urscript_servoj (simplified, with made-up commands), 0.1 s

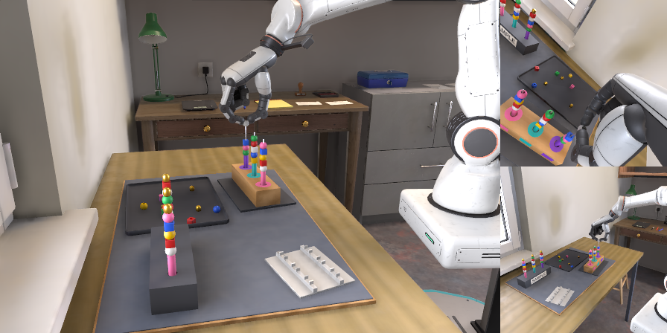R joints 18 3 104 17 56 -71, 615 -76 171, 1 0 -100, 93 37 1, 1, tips 25 51 155, 26 81 157, 9 64 89, -14 61 80, -31 59 72. Torso joints 329. Base. Camera 623 981 427, -2 -94 -33, -100 2 0
servoj([0.3198, 0.0453, 1.8134, 0.2924, 0.9692, -1.2362])
rq_move(254)
set_thumb([0.025, 0.051, 0.155])
set_index([0.026, 0.081, 0.157])
set_middle([0.009, 0.064, 0.089])
set_ring([-0.014, 0.061, 0.080])
set_little([-0.031, 0.059, 0.072])
set_torso([0.329])
set_base([0.000, 0.000, 0.0000])

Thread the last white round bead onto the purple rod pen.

servoj([0.3198, 0.0475, 1.8253, 0.3040, 0.9544, -1.2420])
rq_move(255)
set_thumb([0.026, 0.059, 0.152])
set_index([0.027, 0.074, 0.154])
set_middle([0.009, 0.064, 0.090])
set_ring([-0.015, 0.062, 0.080])
set_little([-0.030, 0.059, 0.073])
